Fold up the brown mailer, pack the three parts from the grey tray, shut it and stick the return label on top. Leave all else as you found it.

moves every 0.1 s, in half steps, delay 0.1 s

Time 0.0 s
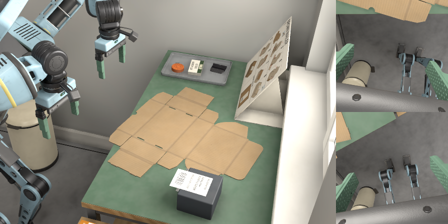C538 R428696481499600500451500413110e367660438 L454703566501600500452500413110e425653637

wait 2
L502500504
L506498512498498499500
L511498520498494499500
L512498528500492497500e487504518
L513498534500492497500e484504523
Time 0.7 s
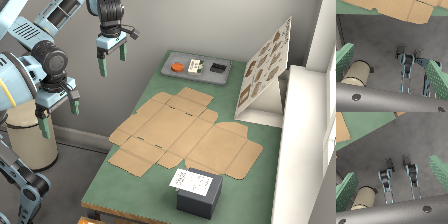C538 R428696481499600500451500413110e367660438 L456702569501600499454500411110e424655639

L515496538497490498500e482510529
L518498544497490498500e481516533
L518502551497488498500e480522535
L518504554496488499500e480526539
L519508557496488499500e480530539
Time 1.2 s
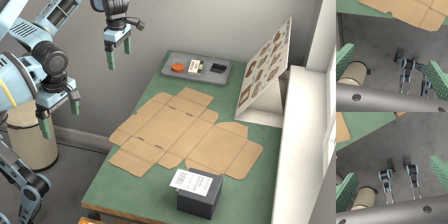C538 R428696481499600500451500413110e367660438 L460702581504600496463498407110e419658648

L516512558493488500500e480536539
L513518558493488500500e481544541
L512524555493488503500e484546537
L511530550492490504500e489552534
L512536542492492504500e494560530
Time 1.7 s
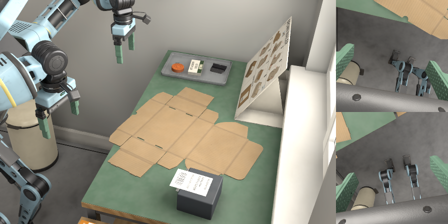C538 R428696481499600500451500413110e367660438 L464707596503599490474491404110e414669658

L510540534492496504500e497562525
L507544525494498505500e499556519
L507546515493500507500e506558512
L507546505493504507500e513564506
L506548495494506505500e521564498
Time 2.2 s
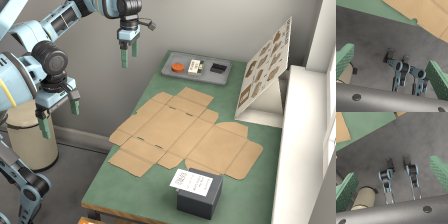C538 R428696481499600500451500413110e367660438 L466718604499598481477482404110e414686664

L507546483495508504500e525560496
L507542473497512505500
L507538466498514503500
L508536461500516503500e536542477
L507530456502518501500e538532470
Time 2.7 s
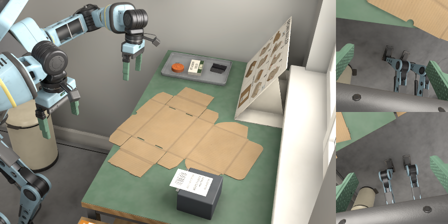C538 R428696481499600500451500413110e367660438 L468730598493597478468477408110e421702662

L507522451500518500500e537526468
L506518450503518500500e537524465
L506512453504518498500e539512462
L505510452505518496500e535508464
L504506456506516495500e534504463
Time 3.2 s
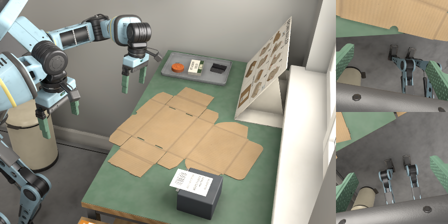C538 R428697481499600500451500413110e367660438 L470735585489598482453479414110e431708652

L503500461506516495500e530498465
L504500463506514495500e527496465
L504498466507512493500e524492470
L502498472506512495500e520488475
L502496477506510495500e518494474
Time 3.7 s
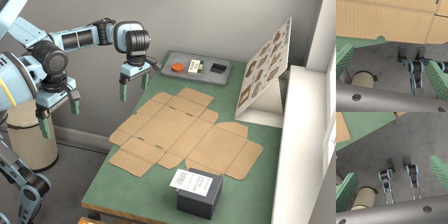C538 R428697481499600500451500413110e367660438 L471735575493599490441488420110e439708643

L503494482505508496500e514494480
L500498486504506498500e510492485
L500498490502504497500
L502498494
hold
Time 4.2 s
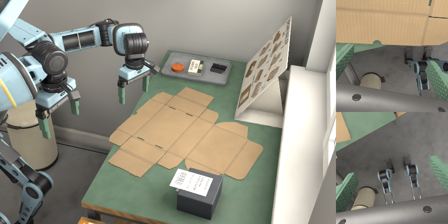C538 R428696481499600500451500413110e367660438 L472734571496600494436493424110e443706639

hold
hold
B502502501
B507507506
B513515512
B519522518
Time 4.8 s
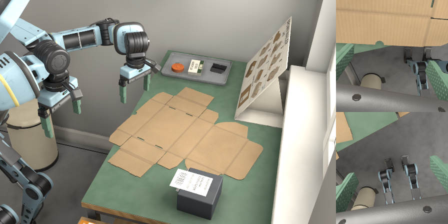C538 R431696483500600500452500412110e369660439 L474734573496600494437493423110e444706640

B525528522
B528532524
B529533525
B527531525
B524528523
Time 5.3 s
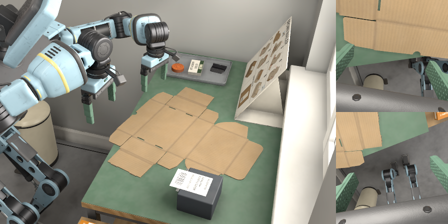C538 R457696500499600500459500409110e397660450 L492735594496600494443493418110e455706656

B520523518
B514516512
B507508506
hold
hold
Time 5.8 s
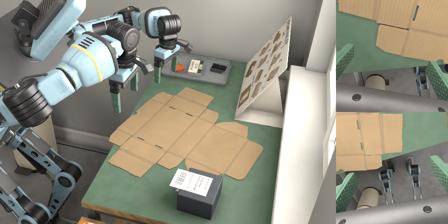C538 R471697512499600500464500407110e416660460 L501735606496600494448493415110e462706669

hold
hold
hold
hold
R498506503500500500493 L500500500500500500493
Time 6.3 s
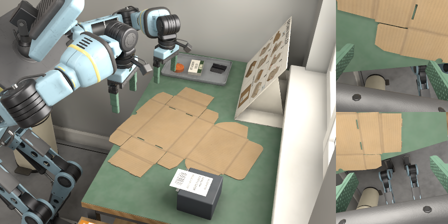C538 R470696511499600500464500407110e416660460 L500734606497600494448493415110e461706669

R492534526501504498500
R484566547504510498490 L502500501500500500487
R480582557504512498500
R479584558504512498494 L500498503500500500494
R480582559504510498500e518520513
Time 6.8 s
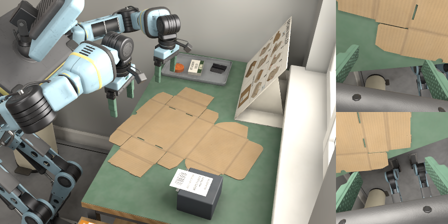C538 R466711521501600502458502409091e418664459 L500734606496600494447493415091e461706669

R480582559504510498493 L502500501500500500493
R480582557504510498500 L502502501
R482584553504510498497 L502508501500502500497
R486588544504508498500 L502526501
R487594535503506500500e522534518 L499548502
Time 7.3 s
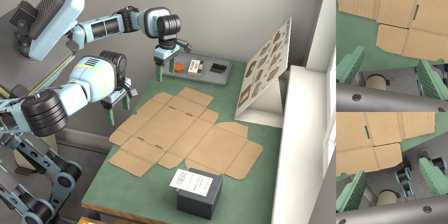C538 R461733536503600505449506414080e424671464 L501736606497600494447493416080e461706669

R495598518501504498500 L499572502
R498594506 L500584500
R500558500 L500558500
R500520500
hold
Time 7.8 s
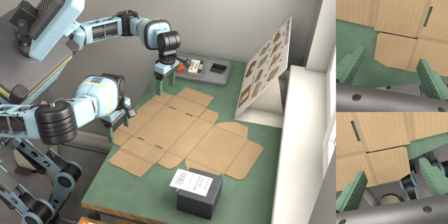C538 R459754540504600506447507415080e429681467 L501752607496600494447493416080e459711671

L498500499
R500502500 L500504500
R502518504 L499524494
R503534507 L497542493
R504538505 L497544493
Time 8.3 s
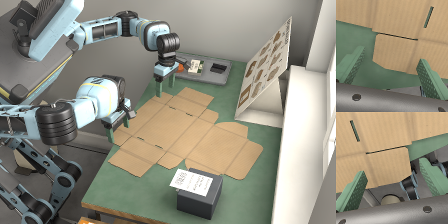C538 R459757541504600506447507415080e429682468 L500755606496600494447493416080e459712671

R502530501 L500530497
R501516498 L500516500
hold
hold
R508502513 L491502489
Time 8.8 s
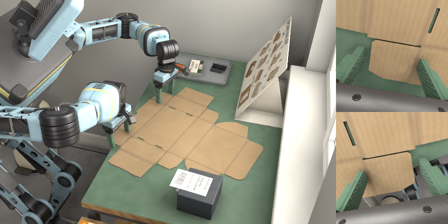C538 R460762541504600506447507415080e431686469 L500760605497600494447493416080e458714671

R516502523 L484502477
R512504521 L488504482
R508504510503500500500 L494504491499500502500
R506492512e499492504 L494494488
R508480513 L494482488
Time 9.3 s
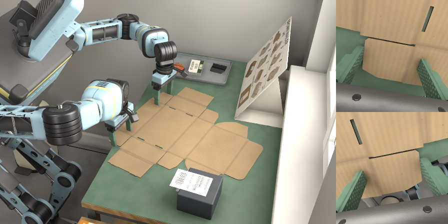C538 R461762543502600504447505415082e432686472 L499760603498600496448495415082e459714670

R508470513 L492470487
R506468512 L492470487
R500478500 L501482498
R492496487 L509500511e494490508
R492522487 L508522513
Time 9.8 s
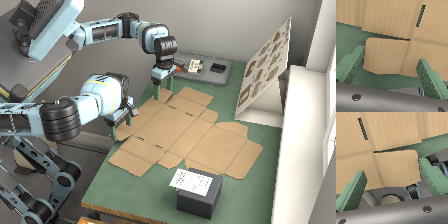C538 R461756543503600505447506415080e431683472 L499755603497600495447494415080e460713669

R496538495 L501536506
R504530508 L495530494
R510508514501500498500 L492508487497500500500
R511484515513500492500 L492484484487500508500
R510466514526500484500 L492468487476500517500
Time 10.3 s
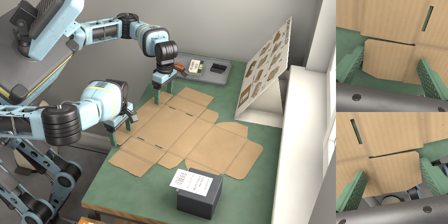C538 R461762543504600506447507415082e431686471 L499760603496600493447492415082e459714670

R510452517532500479500 L488456482468502521500
R514450522535500478492 L486454475466502520492
R519450533534498480500e483498466 L480454466468502521500
R524456542530498482476 L474462457472502519476
R526472540518500488500 L476474461483500510500
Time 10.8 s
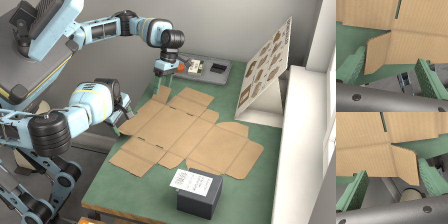C538 R464750548520593532451537421068e426685460 L496748599480593468451463421068e457712672

R526488540506500495473 L474488460492500504473
R526508540500500500500 L474508460499500502500
R525524537499500502492 L477524464500500500492e507506490
R521536532 L479534468e506506492
R518540527 L481540472500500500500
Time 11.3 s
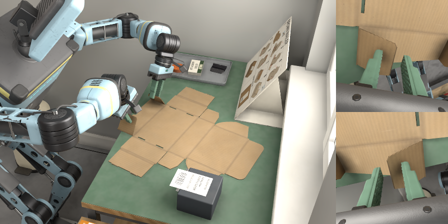C538 R471750558522591536452542423030e430687467 L490749588478591464452458423030e459714670

R513542519 L486540478
R510534514 L492536487
R504522508 L495522494
hold
hold
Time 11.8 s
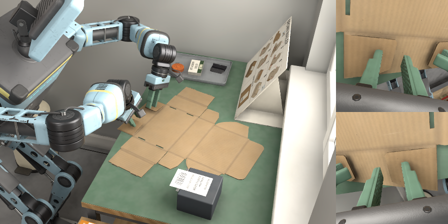C538 R473758562522591536452542423030e433692472 L487757584478591464452458423030e460716669

hold
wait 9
R496464492495500504508 L504466508504500498507
R489426480490500508523 L515428518512500494523
R486414461484500508500e484434491 L531414529517500490500
R489430443482500512517 L546428532518500488518
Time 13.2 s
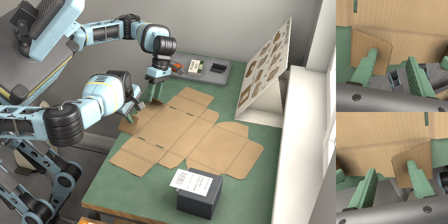C538 R472748559519593531451536421053e432687472 L489747587481593470451464421052e461714668

R511458429482500512500 L569460520518500488500
R534490421485502511504 L585492504517500490504
R550514422489500509500 L592516487513500492500
R557526425490500508504 L592526477509500494504
R561530428489500505500 L590532473509500494500e537502430
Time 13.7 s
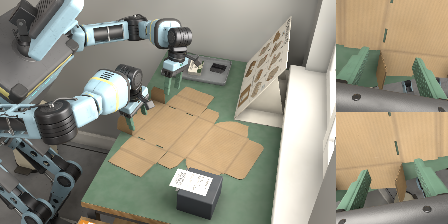C538 R479743540510598517448520417072e429681468 L510741589489598483448480417071e469710657

R562530429490500503504 L592532474509500494505e533496428
R564528430492500504500 L592532474509500494500e532492423
R561528431492500504504 L590530473507500493504
R559528434492500504500 L589530475509500491500
R555526436492502504500 L583530475507500493500
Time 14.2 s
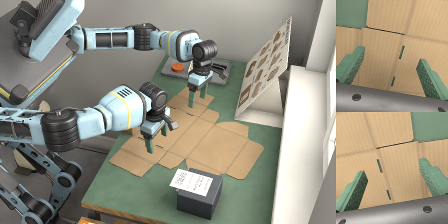C538 R496751520505599509448511415080e431689469 L534749582493599491448489416080e478709637

R537518458 L556520483506500495500
R514508483497500500500 L522510493
hold
hold
R504520505 L504522501
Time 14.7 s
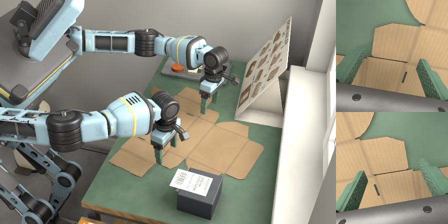C538 R502754513503600506447507415080e433693473 L544752580496600495447493415080e481708623

R508540510 L506542499
R505542511 L504542498
R503528507 L502528497498500499500
R508512513 L492514487
R514504522 L485506480
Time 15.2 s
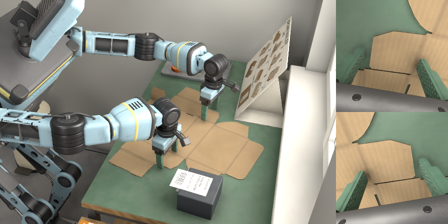C538 R503762515503600506447507415080e434697475 L544760579497600494447493415080e481712622

R512502518 L487506481
hold
R505492511 L492496487
R505480511502498497500 L492484487
R505470513 L493472485
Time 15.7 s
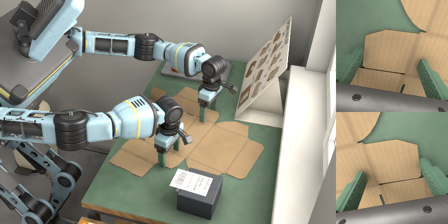C538 R505761517502600505447505415081e435698479 L543760578498600496448495415082e481712623

R504468512 L493468485
R496480502 L500480497
R489498488 L508498510
R493522483e494500477 L510522514
R497538493 L502538504499500502500
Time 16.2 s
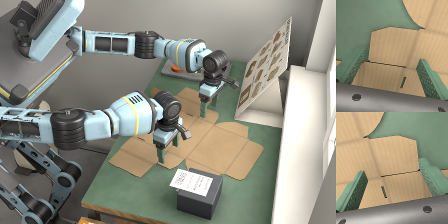C538 R504757516504600506447507415080e434695477 L544756578497600494447494415080e481710622

R503530510 L496530492
R508510516503500500500 L490510486499500502500
R510484514513500492500 L490486483487500508500
R509466511524500483500 L490468486474502516500
R510452517532500479500 L488454479466502520500
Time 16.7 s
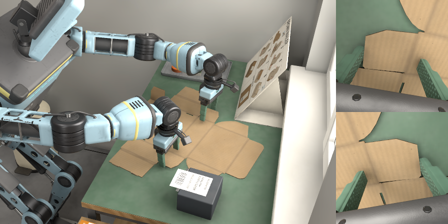C538 R505760517507599511447513416081e434697476 L543758578493599489449487415082e481712622

R512448525534500480493 L485452472465502522492
R516452536531498480500 L479454461468502521500
R524458549530498482474 L471462448472504519474
R529478552521498488500 L468482445481504513500e501502498
R529492542509500494473 L474492460491500506473
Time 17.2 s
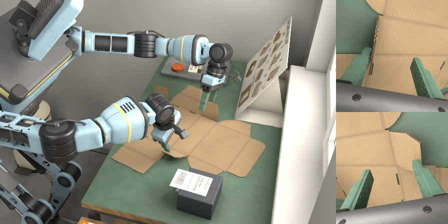C538 R508748524521591535452541422054e430695465 L539747570479591466452460422053e481709620

R524506542 L473504462
R522522538500500500493 L475522463500500500492
R521536532 L478536465
R520540527 L484540471
R515540520 L488540479
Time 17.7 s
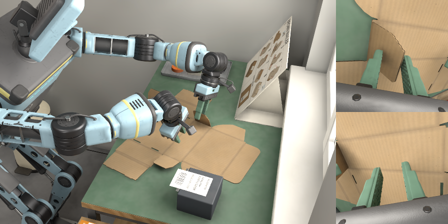C538 R515753534522591536452542423030e434699476 L533751560478591464452458423030e481713621

R510536514 L490544486
R507524505 L492544490
hold
L498538499
R504502501
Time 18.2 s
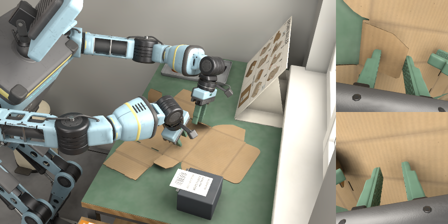C538 R516758536522591536453542423030e436703481 L531753558480592465452460422034e481715620

L500536500497500505506
hold
hold
hold
hold
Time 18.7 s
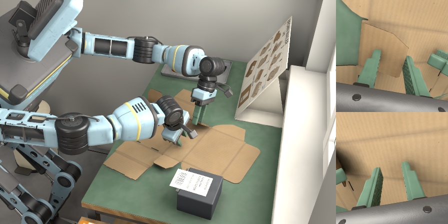C538 R516758536522591536453542423030e436703481 L531753558479591465452459422034e481715620

hold
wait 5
R507506500
hold
hold
hold
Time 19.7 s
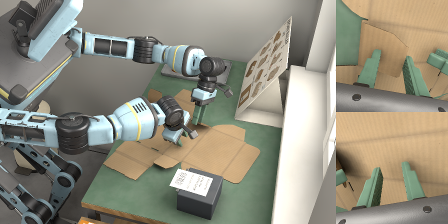C538 R516759536522591536453542423030e436704482 L531753558479591465452459423034e481715620

R483482468491502506512 L502516501
R462464436479502512531 L500498503498500503512
R451472417474502516500 L499478509498502503500
R445492415472502519529e486462458 L498460516
R443504414471500521500e485470465 L501464516500500500495
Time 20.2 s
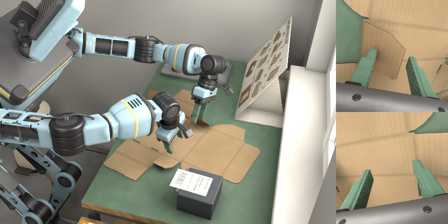C538 R508754523515596522448526419068e434697474 L531750559478591464452458423046e481715621

R449510420472500519500e486478471 L501480508500500500485
R470510449482500512500e493486485 L494504488
R488506482e500494497 L482528473
Re502500501 L480538469
L484542477
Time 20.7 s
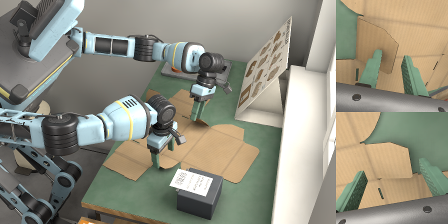C538 R500755510504600506447507416080e431691467 L529750557478591464452458423031e481714622

L490540483
L492534490
L496520495
hold
hold
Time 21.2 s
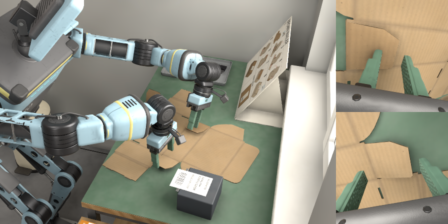C538 R499755510504600506447507416080e431692467 L527756554478591464451458423031e480718621

hold
hold
R500500500
R498498499
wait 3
R500518500499498502500
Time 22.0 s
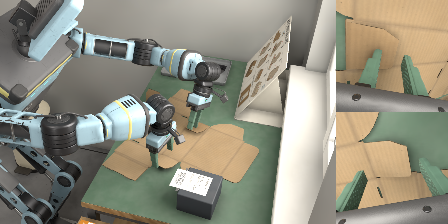C538 R499755510504600506447507416080e431691467 L527756554478591464451458423031e480718621

R500534500
R502538501500498500500
R503530502
R508518513
R513502519503500500500
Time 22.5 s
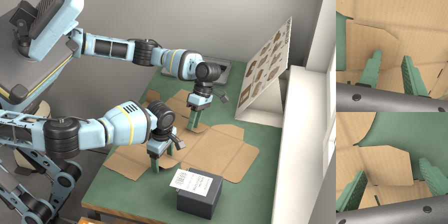C538 R499762510504600506448507415080e432695468 L527756554478591464451458423031e480718621

R512486518513500492500
R508470510525500486500
R509458511531500480500
R510456514531500480494
R514456522527498482500
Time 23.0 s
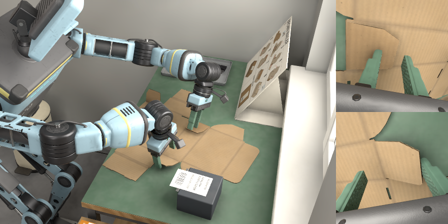C538 R502756514513597521449524417081e429695462 L527756554478591465451459423031e480718621

R520458531525498486476
R523472536516500492500
R526490540505500496473
R526512540499500502500
R525526537499500502492
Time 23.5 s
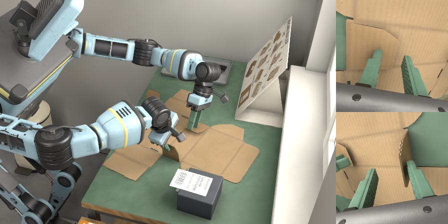C538 R506748522523590537453543423038e429696461 L527756554478591465451459423031e480718621

R521538532
R518542527
R513542519
R511538512 L498504499499500502506
R505524506 L503468507506500499500
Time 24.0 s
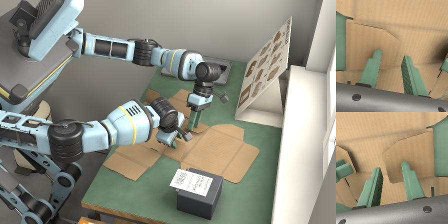C538 R511757531522591536453542423030e433701471 L527756554478591464451458423031e480718621

L508430523512498494522e507454507
R502508501 L513414544515498489500e507442522
L513426565519498487513
L510464583520500489500
L508498596516500492505
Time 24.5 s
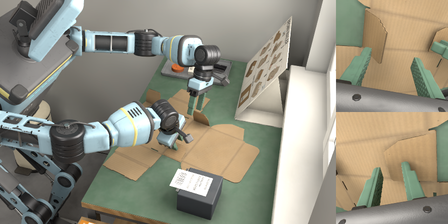C538 R512759531522591536453542423030e434703473 L528741562485596475450471418064e481709625

L503524603513500492500
L503534600512500494506
R502508501500500500500 L503538600511500495500
L503538597511500495505
L501536599509500494500e470504567
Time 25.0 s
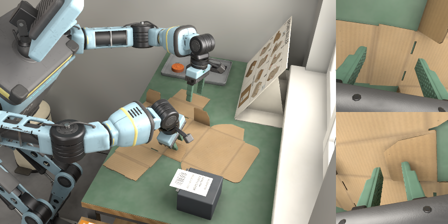C538 R512759531522591536453542422030e434703473 L529746589493599487448485416075e476710644

L502534592509500494500e469502561
L501522557507500497500e479500537
L502510518
hold
hold
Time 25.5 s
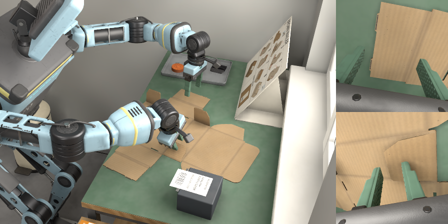C538 R512759531522591536453542422030e434702473 L529752607496600494448493415080e470711655

R494466491495500504508
R483424478487500508525e498438499
R467408467483500510500
R446428459481500513519
R429466452481500513500
